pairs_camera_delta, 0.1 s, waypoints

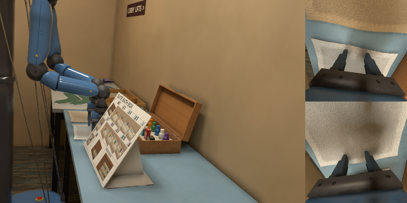R -272 173 1502, -11 97 20, 95 4 31, 51. L -333 127 1689, -12 97 20, 95 5 31, 52. Base. Camera 1344, 11 -97 -20

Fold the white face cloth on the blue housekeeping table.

R: position x=+0 y=+5 z=+1 rotation rx=-0.1 ry=-0.1 rz=-0.1 | L: position x=-1 y=+4 z=+2 | base forward=+0 left=+1 turn_left=+0.0
